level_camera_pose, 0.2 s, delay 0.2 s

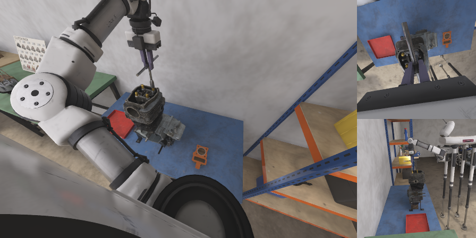R -124 237 489, 0 100 0, 95 1 -32, 13. Base. Head 21 50. Camera 795, 0 77 64, 100 0 0
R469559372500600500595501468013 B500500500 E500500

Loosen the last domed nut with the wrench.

R459556365499599511600501497000 E501500
